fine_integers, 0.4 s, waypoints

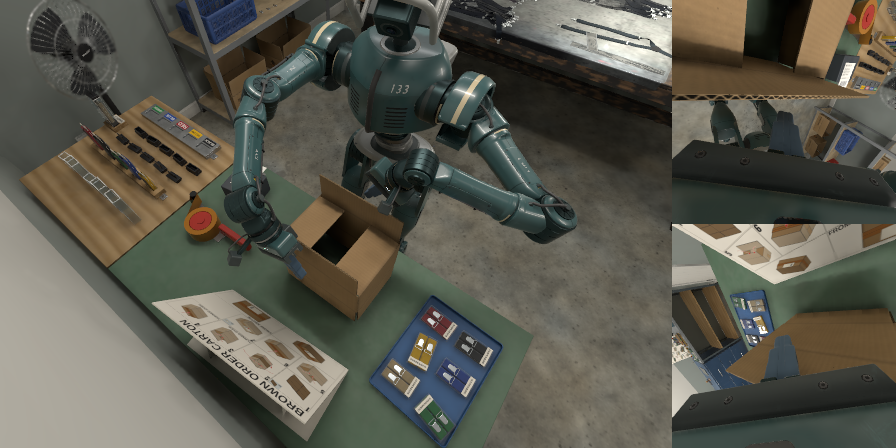R 592 105 1129, 0 54 -84, -2 -84 -54, 0. L 314 113 1133, -1 -54 -84, -2 -84 54, 0. Base. Camera 774 370 1830, -41 -33 -85, -60 80 -3
59247,10525,112901,-25742,242,26,0,31357,11301,113314,25683,-294,-71,0,0,0,0

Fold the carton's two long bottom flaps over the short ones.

54479,10609,114796,-25757,257,-22,0,36133,11176,115151,25682,-297,-65,0,-85,-78,-5
